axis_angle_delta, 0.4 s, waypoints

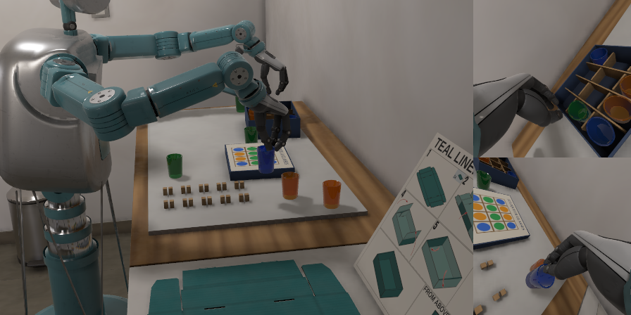R 567 -458 150, 0 0 -100, 91 41 0, 0, tips 14 40 124, 21 52 126, 5 54 125. L 704 198 115, -3 -1 -100, -95 32 2, 14, tips 15 -33 124, 21 -62 126, 5 -61 125. Base. Camera 308 -1781 613, 12 93 -34, 99 -14 -3

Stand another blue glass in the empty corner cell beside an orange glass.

right position: 2.0 14.6 1.2; rotation: 0.81 0.58 -0.12 0.4; thumb: 0.2 1.3 -0.4; index: -0.1 -0.9 -0.4; middle: 0.0 -0.3 -0.1
left position: 1.1 12.9 -0.9; rotation: 0.09 -0.13 0.99 10.9; gripper: 1.4; thumb: 0.0 0.0 0.0; index: 0.0 0.0 0.0; middle: 0.0 0.0 0.0
base: 0.0 0.0 0.0
